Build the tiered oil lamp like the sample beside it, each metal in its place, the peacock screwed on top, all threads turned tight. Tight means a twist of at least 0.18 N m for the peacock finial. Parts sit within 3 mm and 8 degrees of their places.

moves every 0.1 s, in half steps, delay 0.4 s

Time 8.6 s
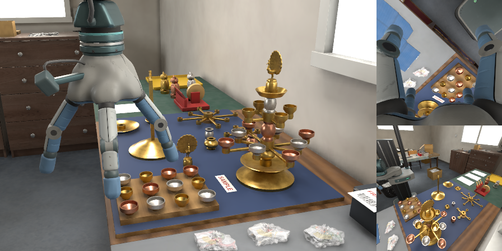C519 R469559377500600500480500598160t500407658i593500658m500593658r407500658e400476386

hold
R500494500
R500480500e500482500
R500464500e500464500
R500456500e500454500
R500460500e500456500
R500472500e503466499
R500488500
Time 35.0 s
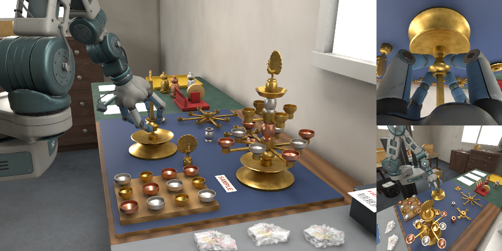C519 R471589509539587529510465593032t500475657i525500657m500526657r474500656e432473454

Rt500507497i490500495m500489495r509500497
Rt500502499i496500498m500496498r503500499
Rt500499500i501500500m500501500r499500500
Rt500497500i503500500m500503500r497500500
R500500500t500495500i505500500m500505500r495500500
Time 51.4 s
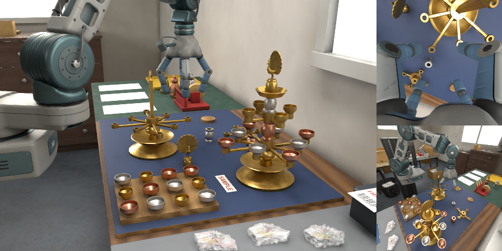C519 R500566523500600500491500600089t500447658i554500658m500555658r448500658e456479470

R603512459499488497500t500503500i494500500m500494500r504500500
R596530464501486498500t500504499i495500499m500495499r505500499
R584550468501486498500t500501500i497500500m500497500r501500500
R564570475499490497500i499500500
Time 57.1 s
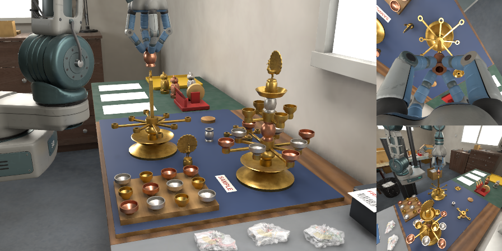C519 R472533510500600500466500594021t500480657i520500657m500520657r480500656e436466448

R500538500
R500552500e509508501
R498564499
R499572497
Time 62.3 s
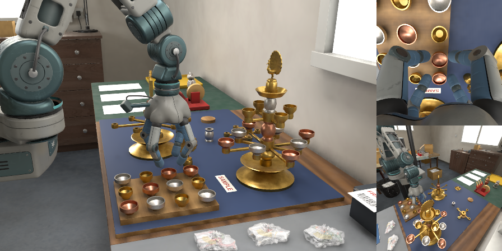C519 R487594457499600500550501587052t500464658i536500657m500535658r464500658e448472435

R500520500
R502538501501500498500t500507500i494500500m500494500r507500500
R501546503t500513500i488500500m500488500r513500500
R499542502t500513500i488500500m500488500r513500500
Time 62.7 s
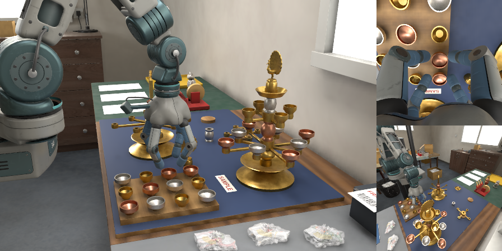C519 R487594457499600500550501586052t500464658i536500657m500535658r464500658e448472435

R500526500t500506500i490500500m500494500r506500500
Rt500503498i498500499m500496498r504500498
Rt500506496i493500496m500490495r509500495
Rt500509496i488500494m500485494r514500494
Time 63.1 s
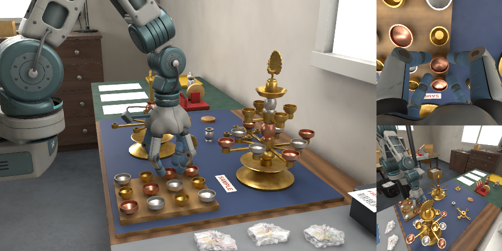C519 R487601457500600500550500587040t500471658i531500657m500530658r470500658e453475438

Rt500509496i487500494m500485494r514500494
R499490502m500485494
R499470502
R497444505
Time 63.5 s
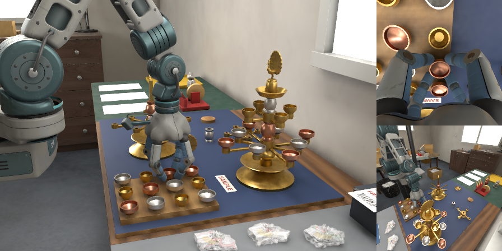C519 R487604457500600500550500586036t500474658i528500658m500529658r473500658e455477439

R496424511
R492422530
R487430553
R482436573
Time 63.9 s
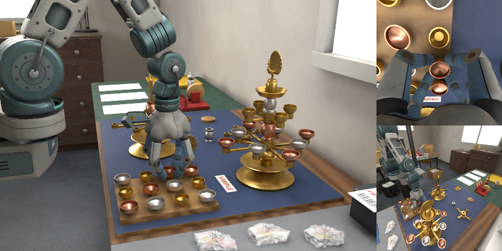C519 R487602457500600500550500586035t500475657i527500657m500528658r473500658e453475438

R480438581
R479444576
R481452563
R486470547500500500500
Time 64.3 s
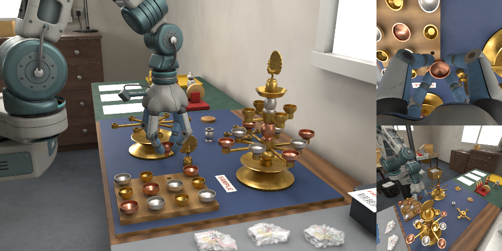C519 R485586464500600500550499587035t500475657i527500657m500528658r473500658e443469435

R492494530
R495506516
hold
hold
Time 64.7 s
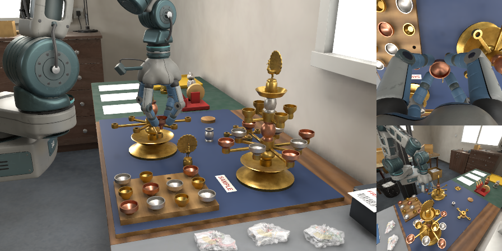C519 R481574479500600500550500586035t500475657i527500657m500528658r473500658e438467438

Rt500508497i488501495r514501494
Ri488501495r514501494
R500504500i488501495r514501494
R500514500i488502495r514502495
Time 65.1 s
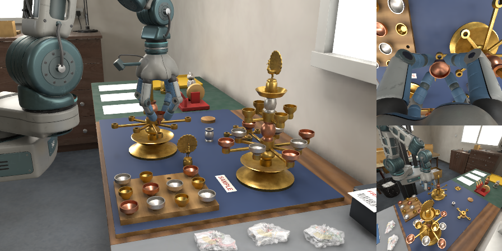C519 R479574484500600500550500587035t500475657i527500657m500528658r473500658e438467440

R501526498i488502495r514502495
R501532498i488502495r514502495
R500532500i488502495r514502494
R498530499i488502495r514502494
R498522499i488502495r514502494
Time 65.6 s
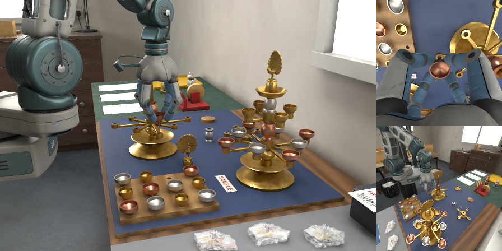C519 R479575484500600500550500586035t500475657i527500657m500528658r473500658e439468441

R498512499i488502495r514502494
Ri488502495r514502494
Ri488502495r514502494
Ri488502495r514502494
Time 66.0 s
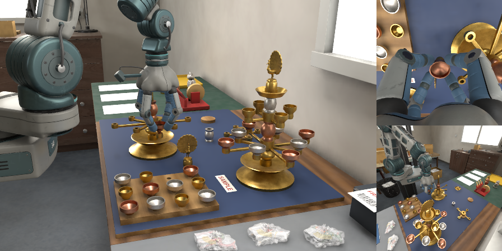C519 R479582483500600500550500586035t500475657i527500657m500528658r473500658e442469444

Ri488502495r514502494
Rt500504499i494501498m500492497r507501497
Rt500499500i499500500m500499500r499500500
Rt500498500i502500500m500502500r498500500
Rt500496500i504500500m500504500r496500500
Rt500492499i508500499m500507499r492500499
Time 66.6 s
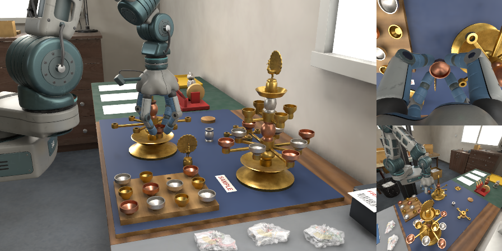C519 R479583483500600500550500586035t500475657i527500657m500528658r473500658e443469445

Rt500493500i507500500
Rt500496500i503500500m500503500r496500500
hold
R500488500m500499500r501500500
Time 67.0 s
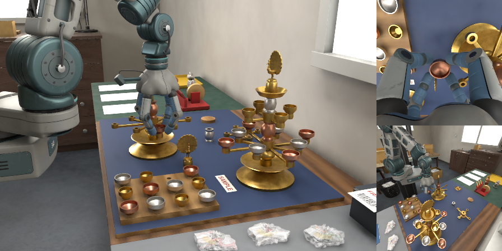C519 R479583483500600500550500586042t500471658i530500658m500531658r470500658e443469445

R501468498
R512456488500502500500t500499500i501500500m500500499r500500499
R526456471500506500500r499500500
R545472452500508500500r499500500
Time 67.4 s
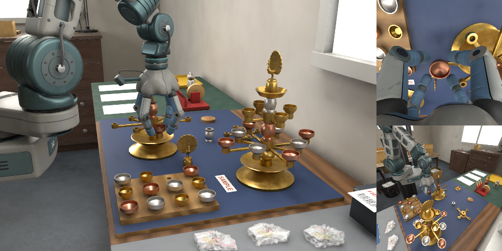C519 R479583483500600500550500586051t500466657i535500657m500536658r465500658e443469445

R562494434500512500500
R570518428499514502500e534514481
R569534429499514502500m500500501
R555552442500512500500
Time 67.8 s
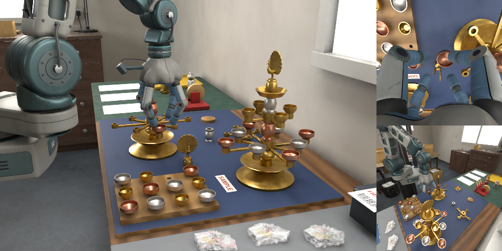C519 R483575479501600500552499585052t500465657i535500657m500535657r465500657e440468440

R538572462499510497500
R520576482499508497500
R507564492
R500542500500502500500
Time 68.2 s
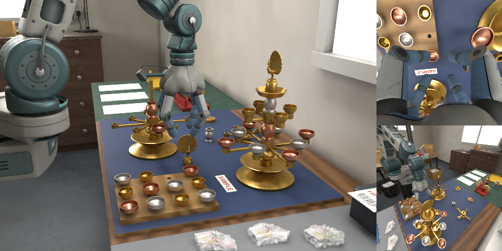C519 R495578466499600500559500580052t500465657i536500658m500536657r465500657e446470436

hold
hold
hold
hold
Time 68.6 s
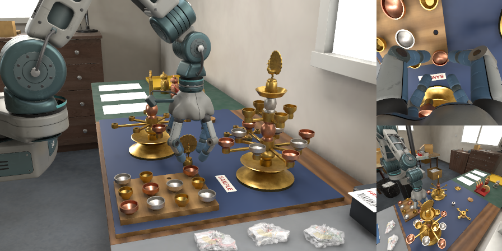C519 R501593461500600500564500577052t500465657i536500658m500536658r465500657e456475438

R500520500
R500540500501502498500t500506500i494500500m500493500r506500500
R499548502t500512500i488500500m500487500r512500500
R499542502t500512500i488500500m500487500r512500500
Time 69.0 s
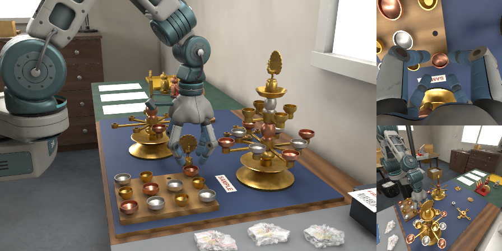C519 R501595461500600500564500577052t500465657i536500658m500536658r465500657e457476439

R500526500t500503500i497500500m500497499r503500500
Rt500502498i496500497m500494496r504500497
Rt500505496i491500495m500489494r509500495
Rt500507497i489500495m500487495r511500495
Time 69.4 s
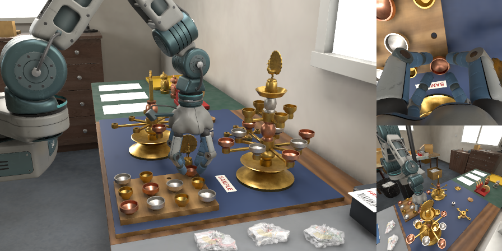C519 R501602461500600500565500576036t500473658i528500658m500528658r472500658e461479441

hold
hold
R500476500
R501448503
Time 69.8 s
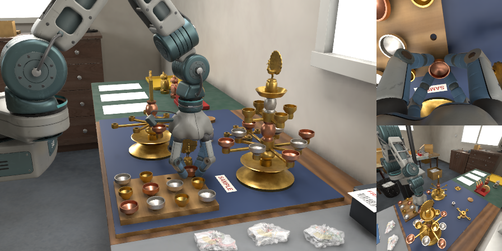C519 R501605461500600500565500576033t500474657i526500657m500526657r474500657e463481442

R501420510
R504406521
R505406542
R507412562
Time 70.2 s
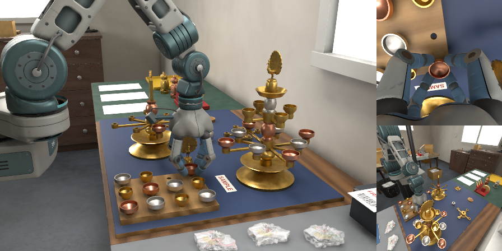C519 R501601461500600500565499576032t500474657i526500657m500526657r474500656e462480441

R511420576
R513424580
R512426579
R511424581
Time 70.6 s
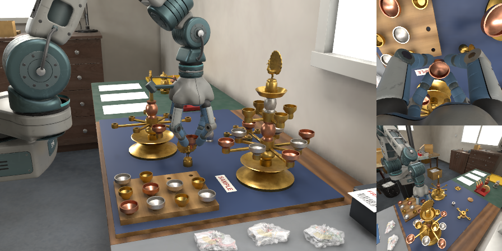C519 R501585465501600501565499576032t500474657i526500657m500526657r474500656e452473439

R510426582
R507430583
R498438587
R484446590e505506547
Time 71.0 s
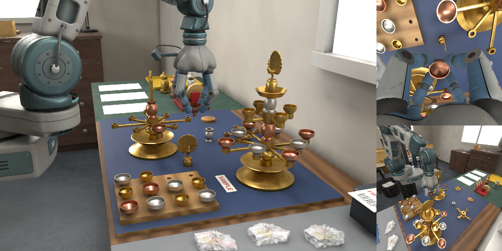C519 R504566484500600500565499576032t500474657i526500657m500526657r474500656e450471445

R464466593e499506546
R447486590e491504543
R433510581e484500539
R423526571e481500533
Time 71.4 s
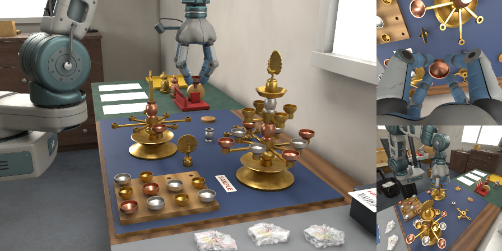C519 R504552502500600500565500576032t500474657i526500657m500526657r474500656e451471454

R418538561500500500500
R417544553
R417548551
R419550550
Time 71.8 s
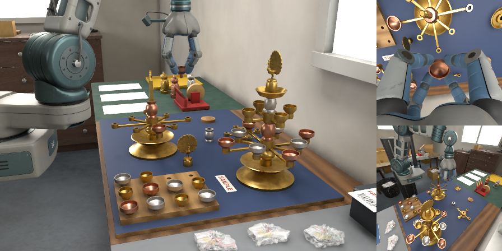C519 R494549518500600500565500576032t500474657i526500657m500526657r474500656e449472463

R431556543
R446560533
R468556518
R489544507
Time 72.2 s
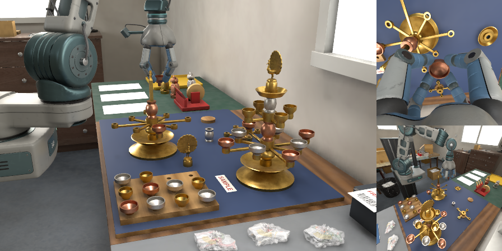C519 R475560532501600500565500576032t500474657i526500657m500526657r474500656e445472470

R497524501
hold
R501500498
hold
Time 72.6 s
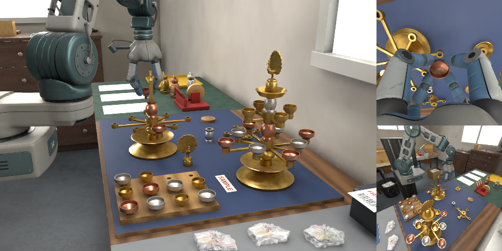C519 R465571538501600500565500576032t500474657i526500657m500526657r474500656e443474477

Ri490499496r509499496
R500506500
R500516500
R500526500
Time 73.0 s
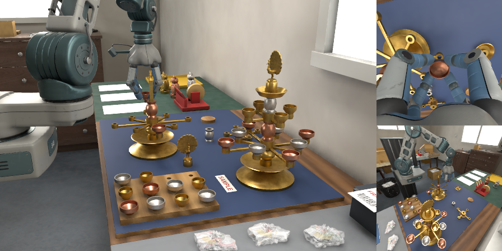C519 R465574538500600500565500576032t500474657i526500657m500526657r474500656e443475478

R500532500
R500532500
R500528500
R500520500t500507497i490499496r509499496
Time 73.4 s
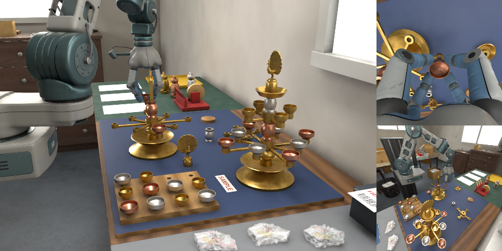C519 R465576538500600500565500576032t500474657i526500657m500526657r474500656e443475479

Ri491499496r509499496
Ri490499496r509499496
Ri490499497m500488495r509499497
Ri490499497r509499497
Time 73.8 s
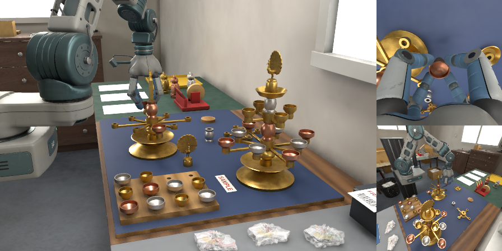C519 R465583538500600500565500576032t500474657i526500657m500526657r474500656e444477481

Rt500505498i493499497m500491496r507499497
Rt500502500i498500499m500497499r502500499
Rt500499500i501500500m500501500r499500500
R500500500t500497500i503500500m500503500r497500500
Rt500495500i505500500m500505500r495500500
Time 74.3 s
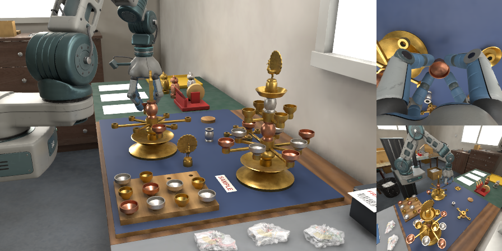C519 R465583538500600500565500576032t500474656i526500657m500526657r474500657e444477482

Rt500493500i507500500m500508500r493500500
Rm500506500r495500500
hold
R500496500
